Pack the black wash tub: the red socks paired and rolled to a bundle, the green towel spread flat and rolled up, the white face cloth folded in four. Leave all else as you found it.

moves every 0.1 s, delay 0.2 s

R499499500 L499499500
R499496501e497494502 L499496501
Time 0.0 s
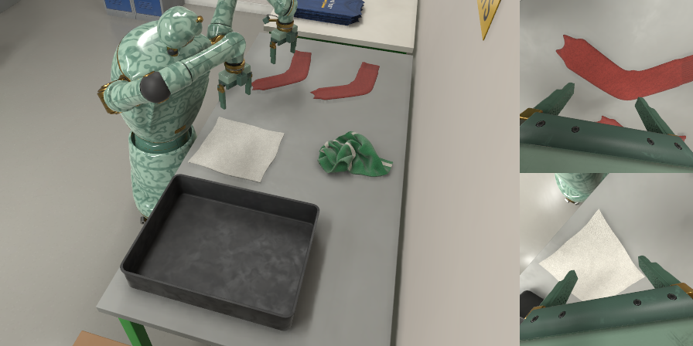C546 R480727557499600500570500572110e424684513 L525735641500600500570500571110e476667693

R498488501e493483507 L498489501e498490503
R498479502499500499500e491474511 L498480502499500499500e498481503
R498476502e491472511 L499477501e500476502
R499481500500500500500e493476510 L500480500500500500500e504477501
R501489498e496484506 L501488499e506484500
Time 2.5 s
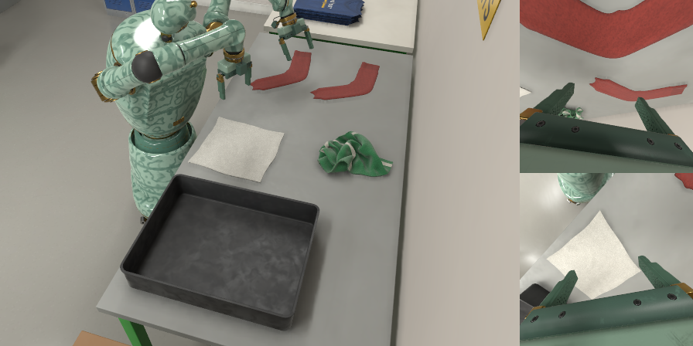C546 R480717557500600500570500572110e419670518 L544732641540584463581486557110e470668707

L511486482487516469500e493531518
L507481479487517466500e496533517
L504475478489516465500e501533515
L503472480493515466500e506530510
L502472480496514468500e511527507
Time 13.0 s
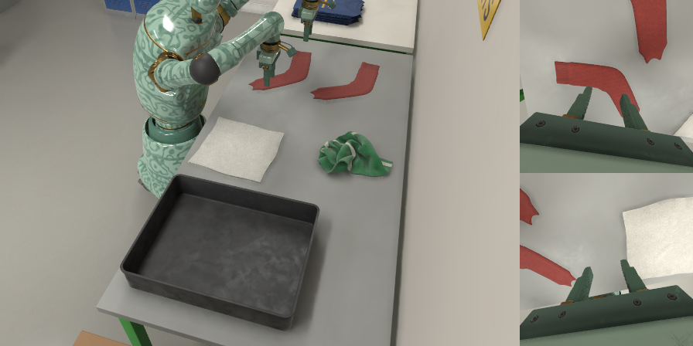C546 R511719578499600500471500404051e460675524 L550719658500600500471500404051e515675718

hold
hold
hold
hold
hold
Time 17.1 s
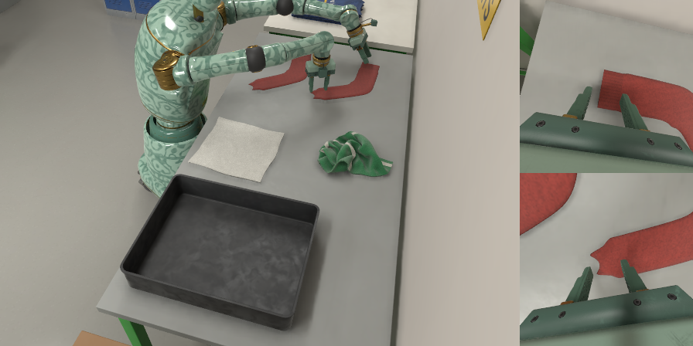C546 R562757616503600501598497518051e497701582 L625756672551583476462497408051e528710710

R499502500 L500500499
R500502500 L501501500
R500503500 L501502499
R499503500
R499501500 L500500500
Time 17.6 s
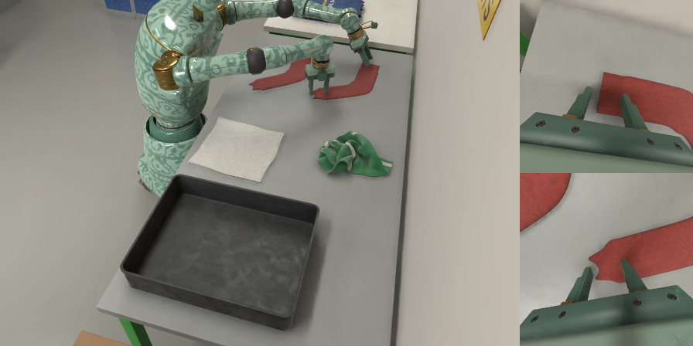C546 R563760616503600500598497518051e497703582 L626758671552582476462497408051e529712709

hold
hold
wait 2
R499500500 L500499500
R499502500 L500501500
R500503500 L500502499
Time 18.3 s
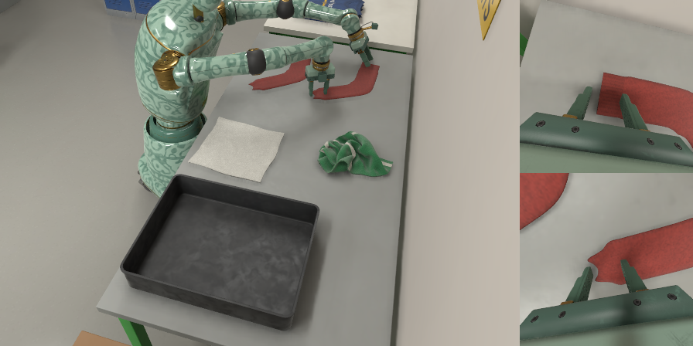C546 R563761616503600500598497518051e497703582 L626759671552582475462497408051e529712708

R500503500 L501501499
R499503500 L501501499
R499504500 L501502499
hold
hold
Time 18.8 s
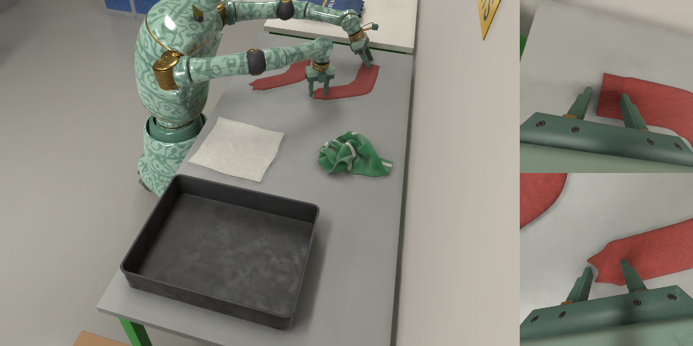C546 R563762616504600500598496518051e497704582 L627760671552582475462497408051e529713706

hold
R499503500
L501501500
L502501499
L501502499
L501502499
L501502499
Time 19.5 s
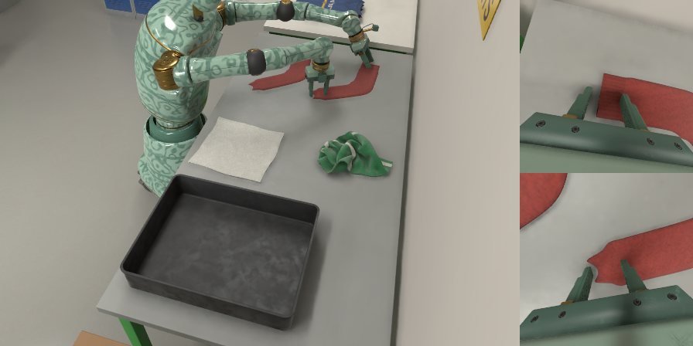C546 R563762616503600501598496518051e497704582 L628761670552582475462497408051e529714705

L501502499
hold
hold
R499503500500500500487 L500502499500500500486
R501503501 L500502498
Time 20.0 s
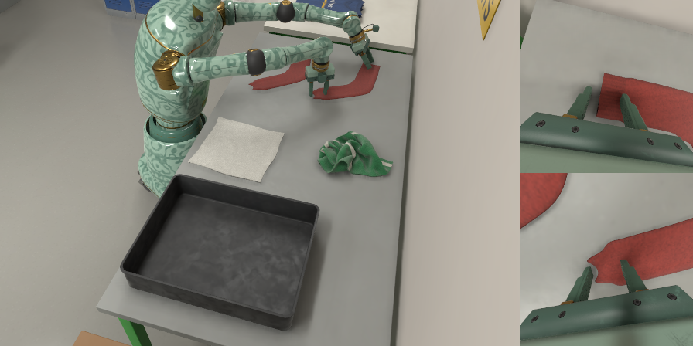C546 R563762616504600501598496518051e497704582 L628761670553581475462496408051e530714703

R503503501500499500485 L499502497501501501484
R504503501 L499503497
R503503501500500501490 L499503497501500501490
R504503501500500501490 L498503495500500500490
R504504501500500501493 L498504495500500500493
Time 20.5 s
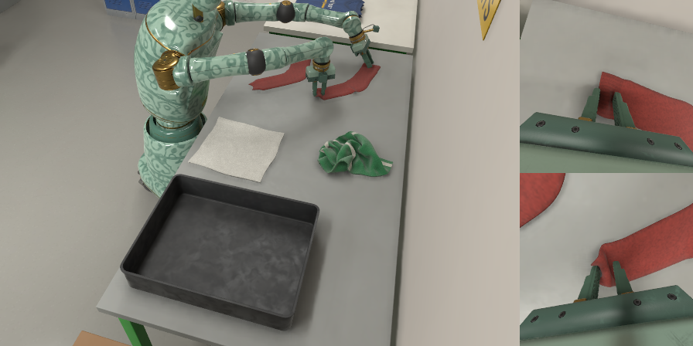C546 R564762616504600501598496519025e497704583 L628761669552582475461497408024e530714702

R504504500499500500493 L499504496501500500493
R503504500 L499504497501500501500
R502503500500500500495 L499504497
R501504500500500501500
hold
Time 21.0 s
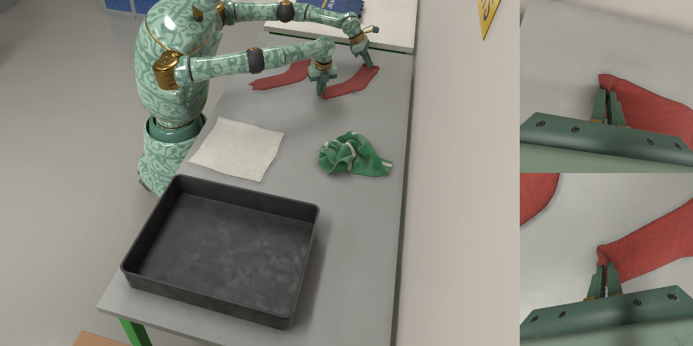C546 R566762617504600501598496518006e497707589 L627761667552582476462497408005e530714702

hold
hold
R499496500 L498497500
R497487501 L495488501
R493475501 L491475503500500500495
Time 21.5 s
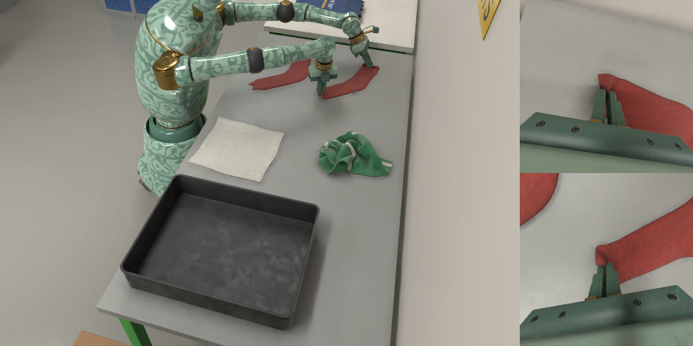C546 R566762617503600501598497518003e497707590 L627761667552582476462497408005e530714702

R489464502500499499500 L486464503
R484458500500498500500 L480458504500498500500
R479455499501496500500 L474455504500496500500
R475454499501495500500 L469454504499495500500
R472455499500496501500 L466455504499495501500
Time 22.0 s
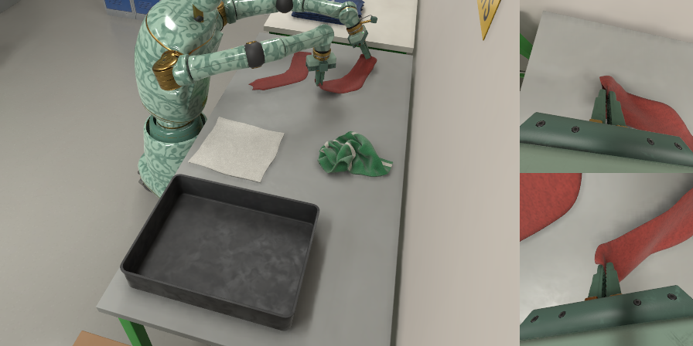C546 R562748617504600500598496520003e495696583 L622747668552582476463497407005e527705713

R468462499500496501500 L461462506500496501500
R464471499500495501500 L455471507500496501500
R459483499500495501500 L450482507500495501500
R456492500500496501500 L447492508500495501500
R456497500501496501500 L445498509500496501500
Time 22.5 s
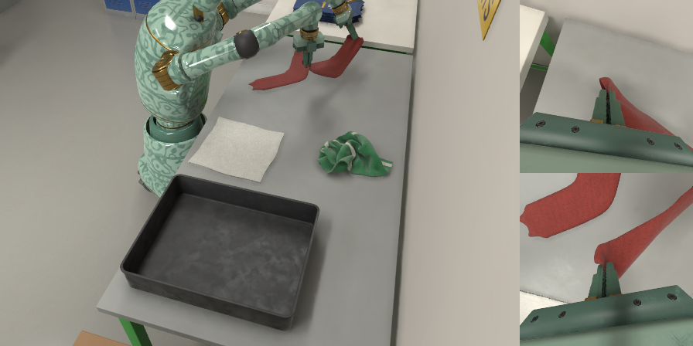C546 R546727617504600501596496528003e489679569 L602727671555581481471497404003e519692730

R457500500501496501500 L446501509500497501500
R462510501500497501500 L453510508500497502500
R470521502500498501500 L463522507500497502500e486506518
R480532504500498501500 L477532507
R487536507 L487536507
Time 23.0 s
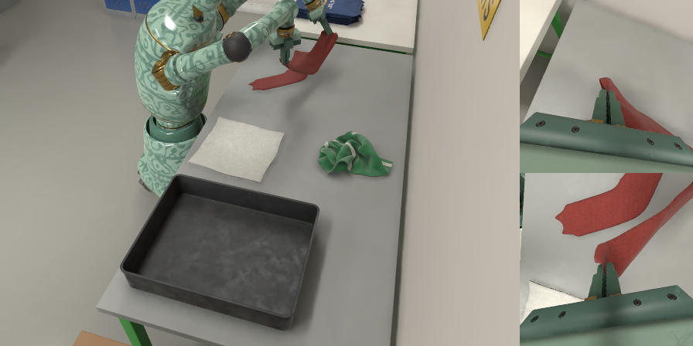C546 R524727616504600501594496535003e483675555 L575726676556581484478497403003e507692746

R488535510 L488536510
R485531513 L484532513
R481526516 L480526516
R479521518 L479522517
R479518518501500500500 L480519517
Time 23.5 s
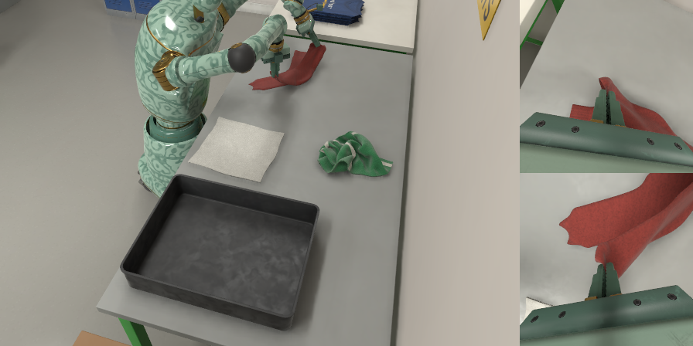C546 R516745620503600501593497536003e486683553 L565744680555582485479496402003e502700753

R480517517 L481517517
R482516515 L482516515
R484515513 L483515513
R487512511 L487513511501500500500
R489509508 L490509508
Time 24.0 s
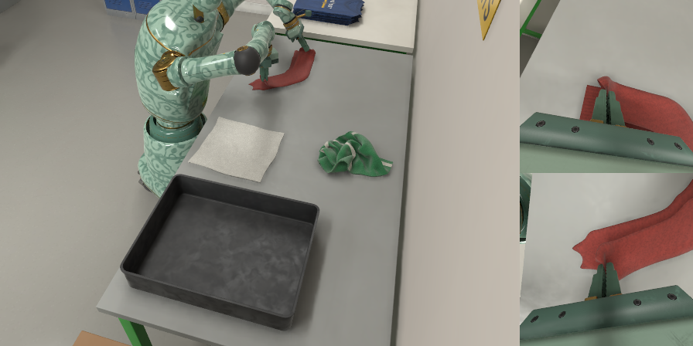C546 R505755629503600501593497536003e490688558 L555754689555582485479496402003e492708762

R494504504 L494504504
hold
hold
hold
hold
R499499500500500500510 L500499501500500500510
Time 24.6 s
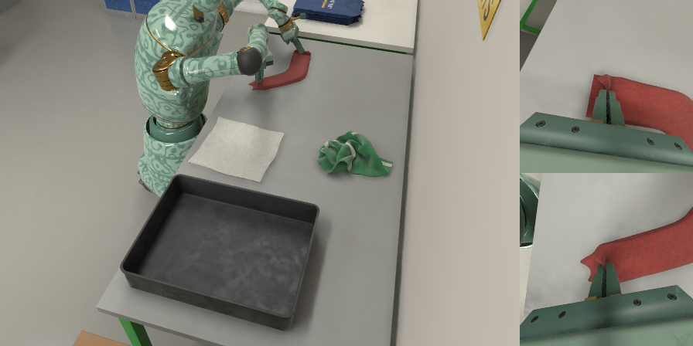C546 R501759633503600501593497536003e492690561 L551758693555582485479497402003e487711765

R499499500500500500522 L500499502500500500522
R498497499 L500497502
R497494498500500500514 L500493503500500500514
R494480493500501500500 L501481505500500501500
R492467486500502500500 L501472507500500502500
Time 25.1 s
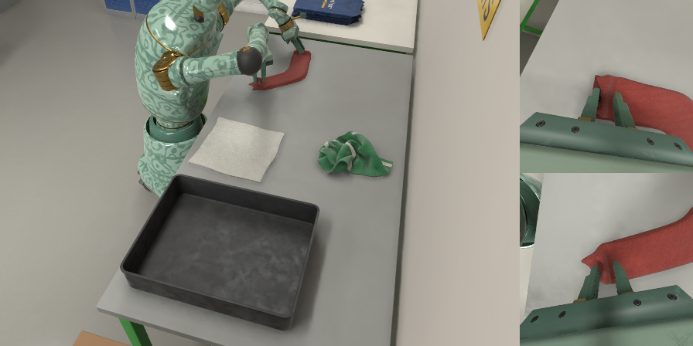C546 R500758632503600501593497536038e492690561 L551758693555582485479497402038e487711765

R492466473500506500500 L500477505501500505500
R494473461500509501504 L500488503502500509503
R496478454500511501500 L501496501503500510500e513488493
R496479452499511501500 L501497500503500510500e513488492
R495479453499511501500 L499497501503500510500
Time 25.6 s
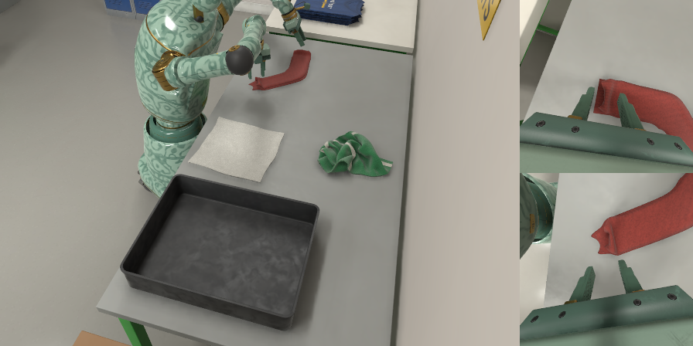C546 R497744619503600502596497526043e485683550 L552748696547587487479497402042e487709765

R496480453499511501500 L499498501503500510500
R497479452499511501500 L500498501503500510500
R496479453499511501503 L500497501503500510503
R495479453499511501500 L500497501503500510500
R495480453499511501500 L500497501503500510500
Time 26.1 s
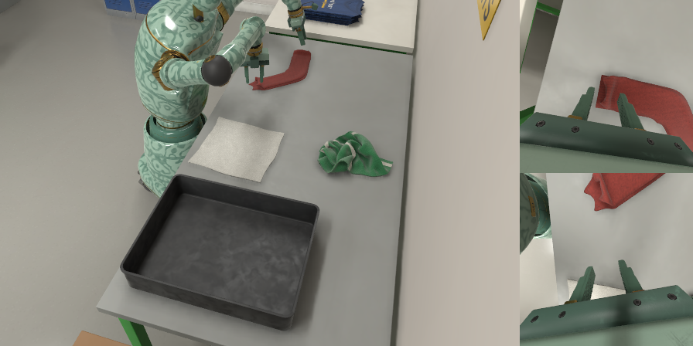C546 R496733594502600501600498507043e468679529 L552747697530595492479498402042e494704761

R496479452499511501500 L500497501502500510500
R496479452499511502503 L499496501502500510500
R496479452499512501500 L499496501503500510500e509487488
R496480454499511501500e473505487 L500497500503500510503
R496483461499509501500e480506490 L500497500502500508500
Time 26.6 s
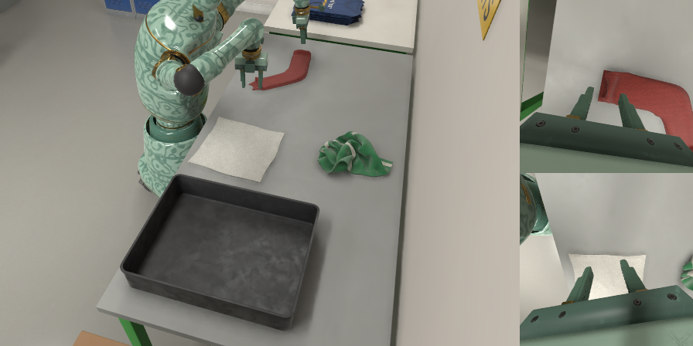C546 R494722569501600501599499487049e449679515 L552746697511599496480499402045e499700756

R497487471499507501500 L499498501502500506500
R498493484 L499499501501500503500
L500499500
hold
hold
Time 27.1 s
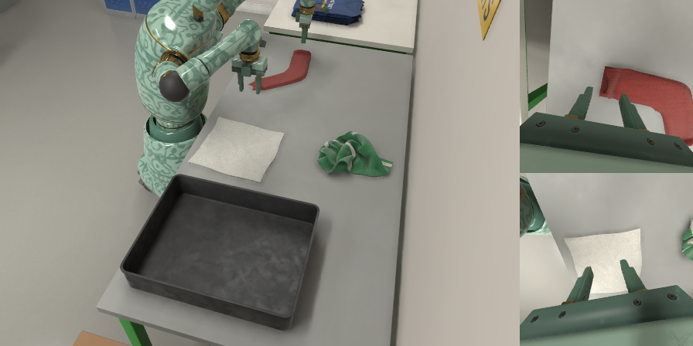C546 R492715554500600501597500475049e438681511 L552745697500600500480500402048e503695751

hold
hold
R499499500500501500500 L499506500499500500500
L498517499498500501500
L498526499496500501504
L498528498496501501500
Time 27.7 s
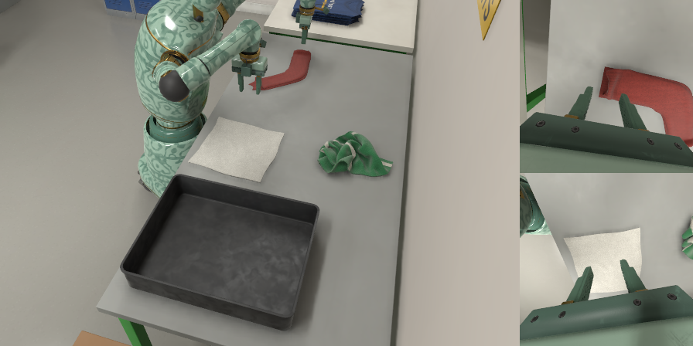C546 R492715554500600500597500474049e438681511 L552747697500600499480499402048e503696751

L498525499496501501500
L498520499497500500500
L498515499498500500500
L499508499
L500504500
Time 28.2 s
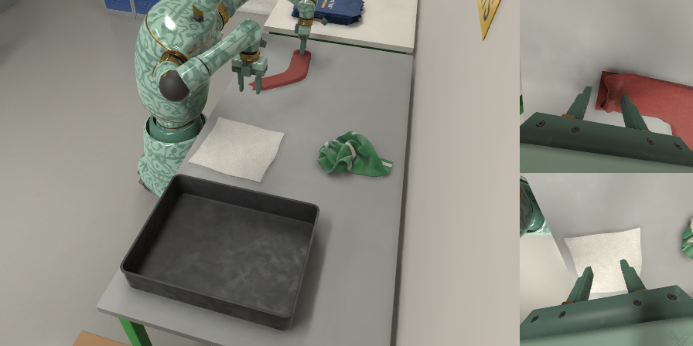C546 R492715554500600500597500474049e438681511 L551760696498600492479492403052e503702753

L500502500
L499502499500500500487
L498500496
L498500495500500500487
L498500494
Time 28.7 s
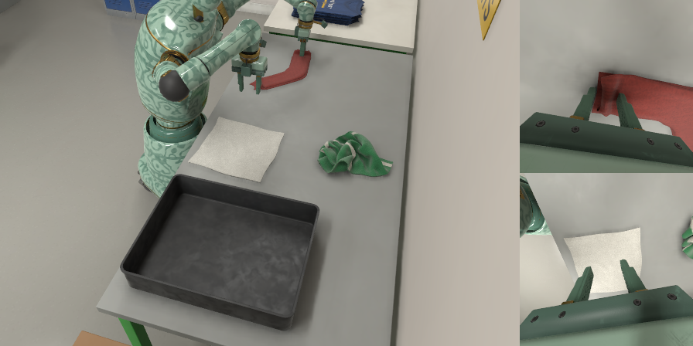C546 R492715554500600500597500474049e438681511 L551762696498600492479492403039e503703753

L499499494500500500487
L499499494
L499500495500500500493
L498500495500500499493
L498501496
